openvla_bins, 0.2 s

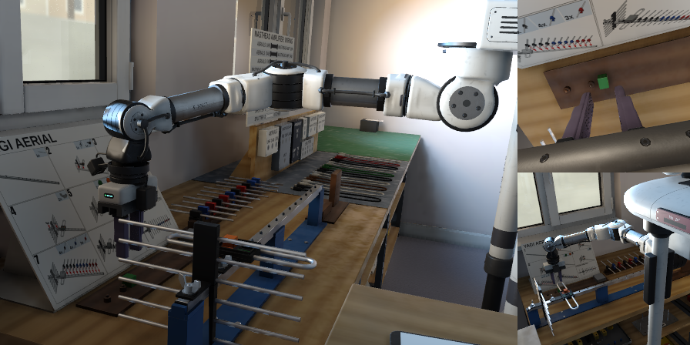R -228 131 902, -5 97 22, 35 -19 92, 30. Base. Camera 410, 6 -98 -21

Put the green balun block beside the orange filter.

128 130 129 126 128 128 69 128 128 128
